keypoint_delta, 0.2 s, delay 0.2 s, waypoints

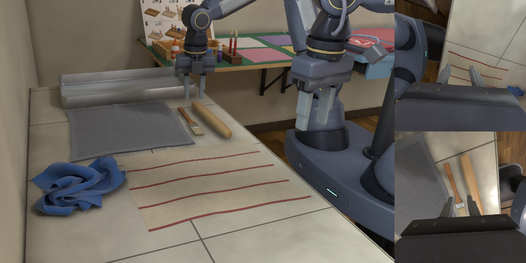R 4 395 1053, 0 100 0, 99 0 15, 32. L 223 278 625, 0 100 0, -84 0 -55, 45. Base. Camera 480, 2 44 90, 100 -3 0

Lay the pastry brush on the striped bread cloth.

R491507489502500491497500511 L519505476495499513507499490 B500500500
